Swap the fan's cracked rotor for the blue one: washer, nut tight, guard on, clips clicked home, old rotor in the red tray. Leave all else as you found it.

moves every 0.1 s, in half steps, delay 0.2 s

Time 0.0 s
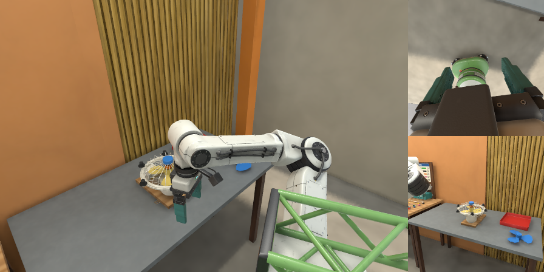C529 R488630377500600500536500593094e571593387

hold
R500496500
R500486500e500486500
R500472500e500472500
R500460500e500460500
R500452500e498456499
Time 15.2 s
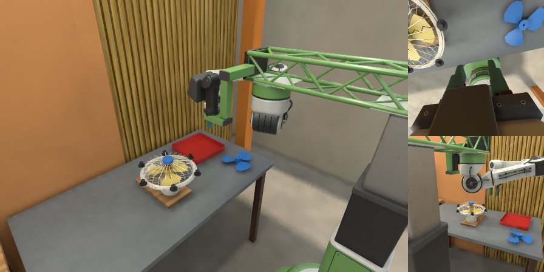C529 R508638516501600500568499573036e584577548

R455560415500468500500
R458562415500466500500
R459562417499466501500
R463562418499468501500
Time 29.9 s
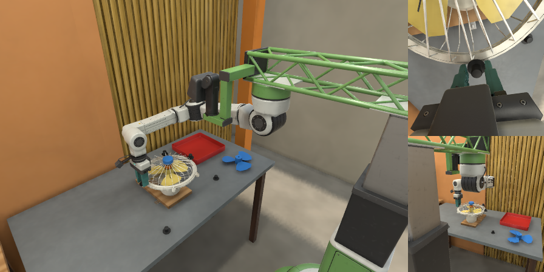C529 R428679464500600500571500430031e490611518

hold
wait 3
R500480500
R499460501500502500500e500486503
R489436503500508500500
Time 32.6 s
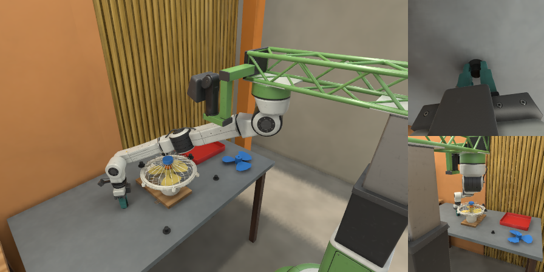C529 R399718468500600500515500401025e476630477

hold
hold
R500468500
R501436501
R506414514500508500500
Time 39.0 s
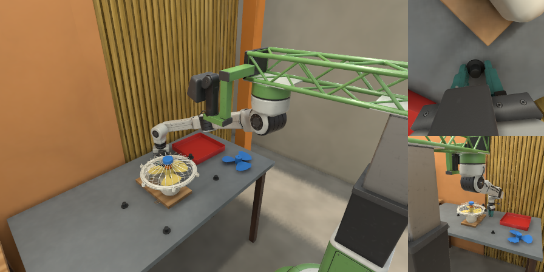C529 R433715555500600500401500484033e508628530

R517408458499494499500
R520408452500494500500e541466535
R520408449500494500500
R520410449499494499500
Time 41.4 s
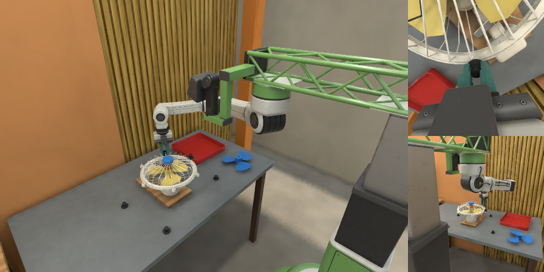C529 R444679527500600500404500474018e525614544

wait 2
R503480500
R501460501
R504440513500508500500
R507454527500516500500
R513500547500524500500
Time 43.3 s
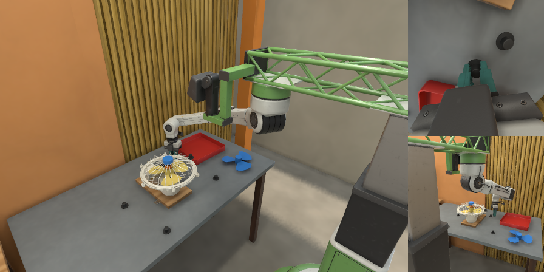C529 R451713558500600500406500534018e528630541

R500526500500500500515
R501514499
hold
hold
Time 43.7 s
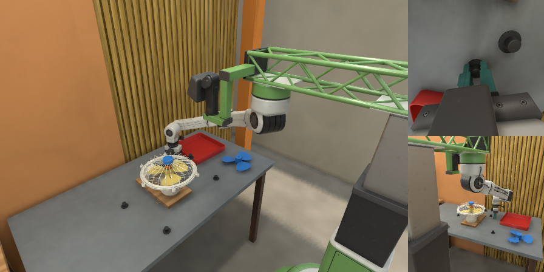C529 R452719558500600500407500536019e527633539

hold
hold
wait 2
R500470500
R503440497
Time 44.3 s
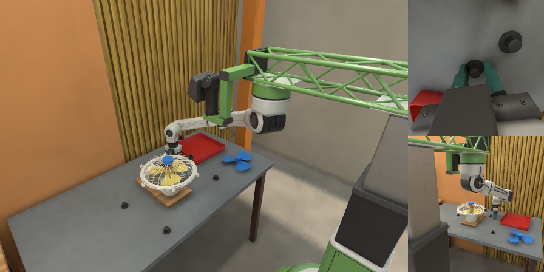C529 R452719558500600500407500536033e527633539

R514420480500504500500e540472525
R527420459500506500500e554474528
R537420446500506500500
R541420442499506499500
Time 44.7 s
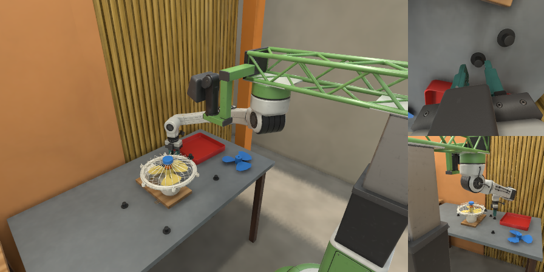C529 R454704554500600501407499538033e535627544

R544422439499506499500
R544424439499506499500
R542426438499506499500
R542424438497506500500
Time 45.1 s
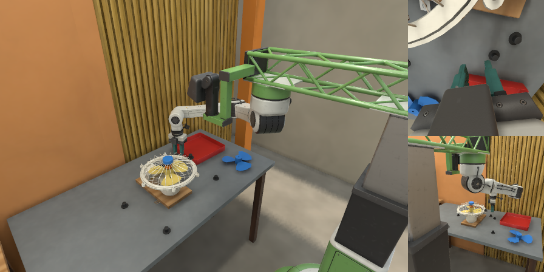C529 R463688542500600501409499542033e545620549

R542424438497506500500
R544426436499506499500
R544426436499506499500
R542434438499506499500
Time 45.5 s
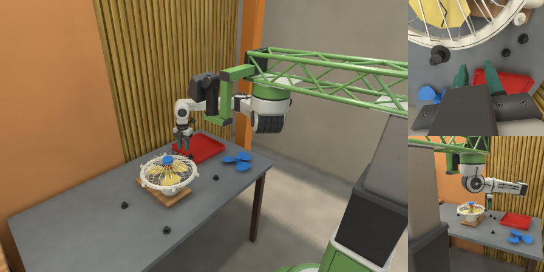C529 R472672529499600500411499546033e552614551

R535472451499506499500
R525516463
R514550480
R504564493500502500500
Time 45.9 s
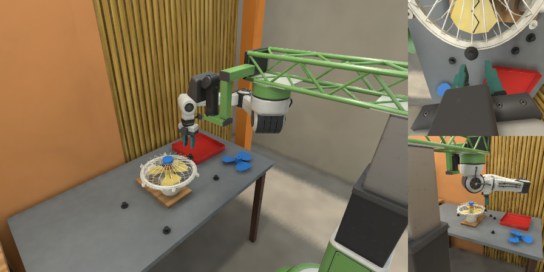C529 R480666518500600500413500549033e555612552

R500560500
R499546499500500500500
R500526500
hold
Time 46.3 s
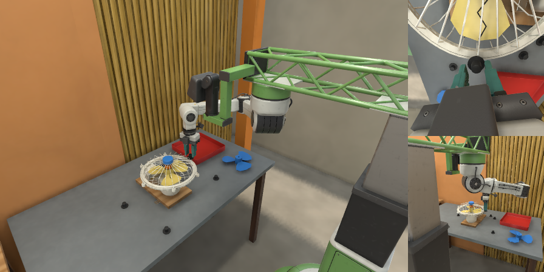C529 R480678517500600500413500550033e556618550

hold
R500498500500500500467
hold
hold
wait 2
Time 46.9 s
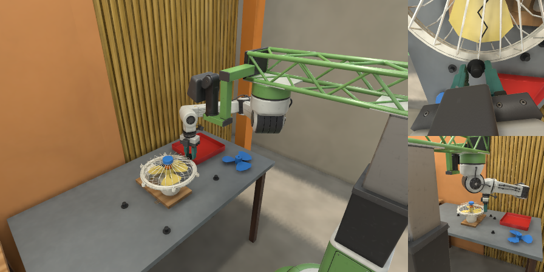C529 R480679517500600500413500549031e556619550

hold
hold
hold
R501480499e500498500
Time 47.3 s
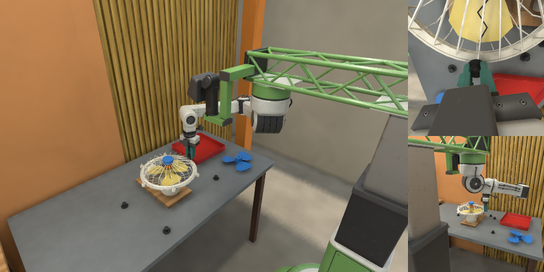C529 R480679518500600500413500549018e556619550

R501458501
R501432510500498500500
R504444524500496500500
R507490544500494500500
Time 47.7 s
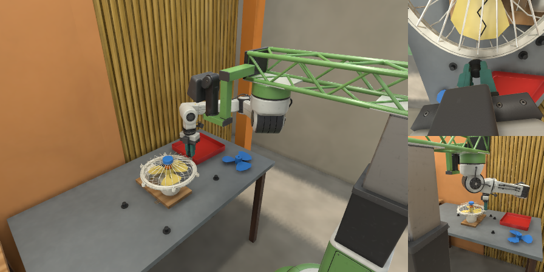C529 R480672518500600500413500549018e556615551

R510542561500494500500
R509574565500494500500
R508582559500492500500
R508586554501492501500
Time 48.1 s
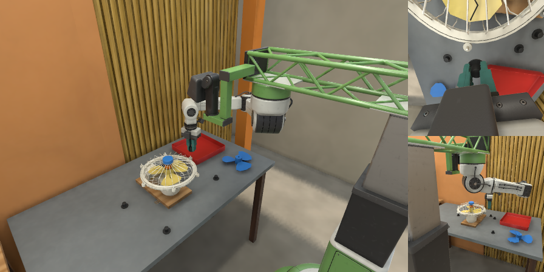C529 R482677530500600500411500545018e562617551

R507590547501492501500
R506592540500494500500
R506592531500494500500
R504586521501494501500
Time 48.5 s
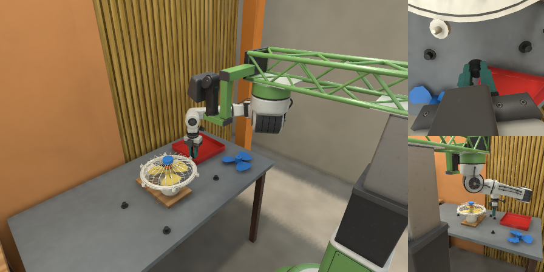C529 R484696540500600500408501540018e565625548

R501574513501494501500
R500558506
R501546501500498500500
R500534500
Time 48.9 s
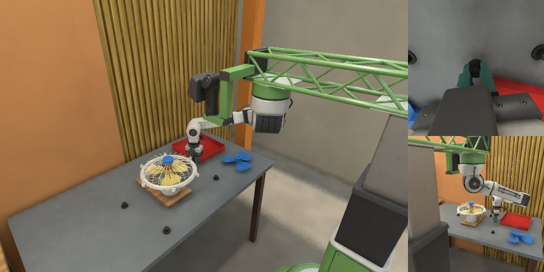C529 R484713543500600500407500536018e564633546

R500526500500500500515
R500514500
hold
hold
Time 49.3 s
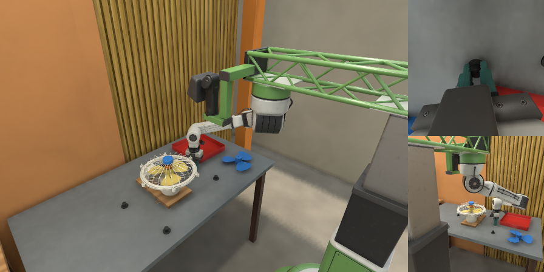C529 R484718543500600500407500536018e563635545

hold
hold
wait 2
R499466499500500500535
R499432499
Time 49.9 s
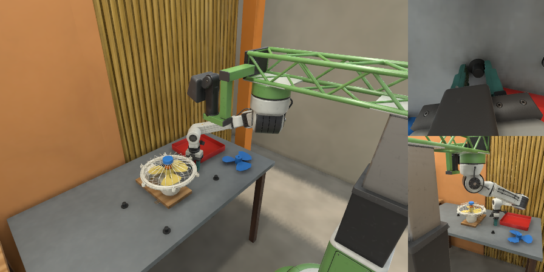C529 R484719543500600500407500536033e563635545

R497406497500498500500
R496396490500496500500
R490392482500496500500e499452516
R486394472500496500500e487458513
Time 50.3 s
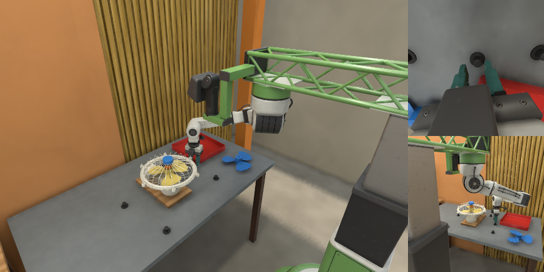C529 R484704543500600500406500535038e564626548

R477402458500496500500e473456513
R470408448500496500500
R463418438499496499500
R459426428499496499500
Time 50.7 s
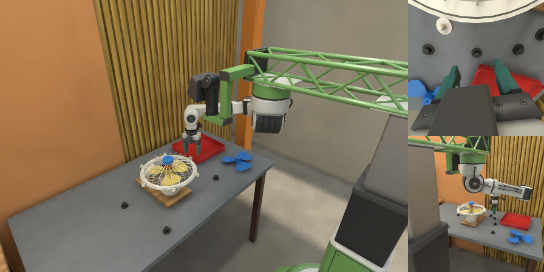C529 R480682535500600500405499532068e560617551

R455436421500496500500
R455442418500496500500
R453446417
R452446415500496500500
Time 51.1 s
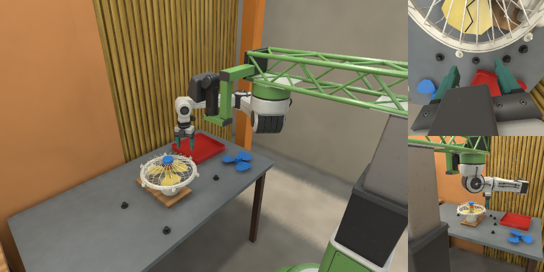C529 R471667520500600500405500530068e545610551

R452446415
R452450415500496500500
R456472422
R462498434499496501500e438506472
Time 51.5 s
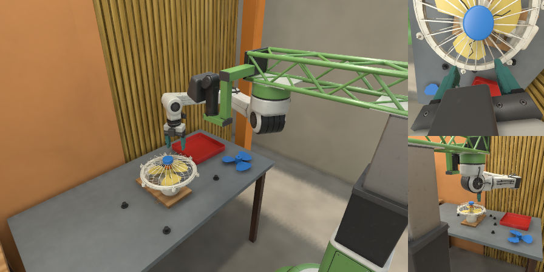C529 R461655502500600501404500527068e527603546

R479536462
R493564487
R500566500
R500550500
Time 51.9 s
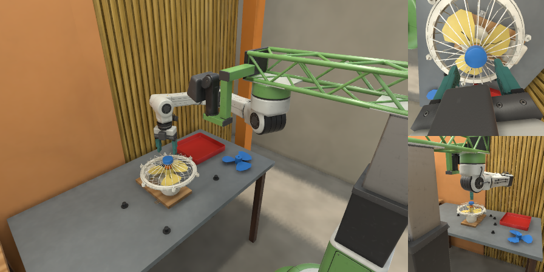C529 R454658491500600500403500525068e519607542

R501528499
hold
hold
R500498500500500500460
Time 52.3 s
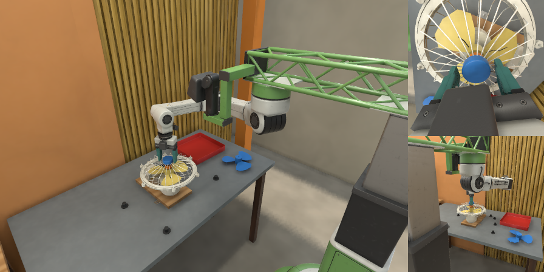C529 R454667491500600500403500525068e519611542

R500498500500500500460
R500498500500500500460
hold
R500500500500500500460
R500500500500500500460
R500500500500500500460
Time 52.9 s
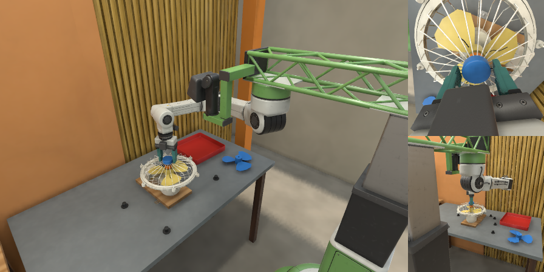C529 R454667491500600500403500525053e519611542

R500500500500500500490
R500500500500500500490
R500500500500500500490
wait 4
R500478500
R499454499
R494430489
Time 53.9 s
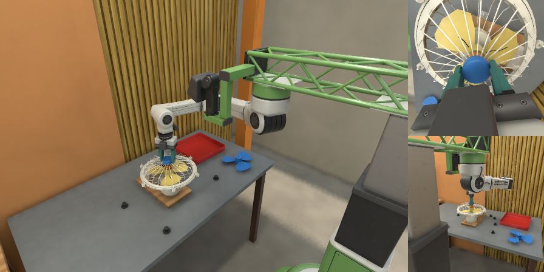C529 R454667491500600500403500525050e519610542

R486418475500498500500
R469426452500496500500
R455444429500496500500
R445468414500496500500
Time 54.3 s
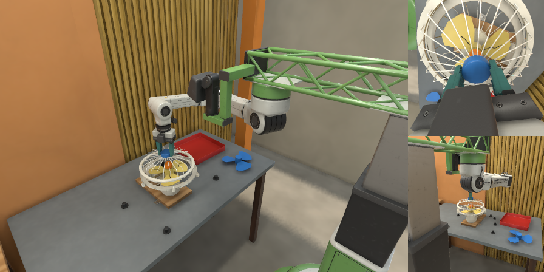C529 R452652487500600500403500524050e513601539

R441486409500496500500e414490434
R439500408500496500500
R441504407500496500500
R441504407
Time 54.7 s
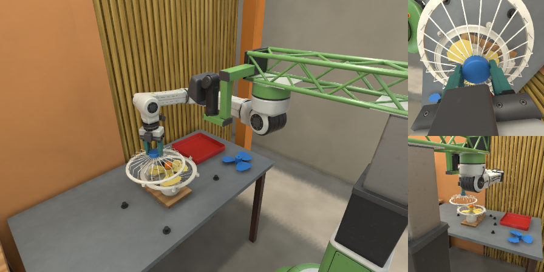C529 R440647469500600500402500521050e495598526

R441508407499496501500
R441510407499496501500
R441514410500496503500
R443526412501496501500
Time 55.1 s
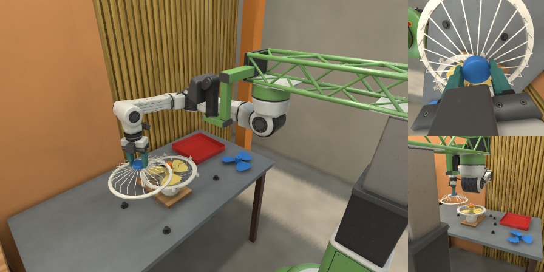C529 R427648449501600500402501519050e481597507

R446542418500496500500
R453562428499496501500
R460580441500496503500
R472594458500496503500
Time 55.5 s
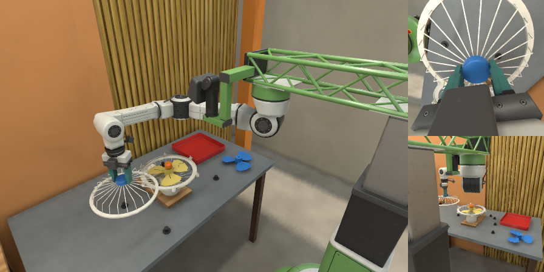C529 R415655431501600500401501516050e472601488

R480602472500496500500
R489608486500496500500
R494610492
R499602499499496501500
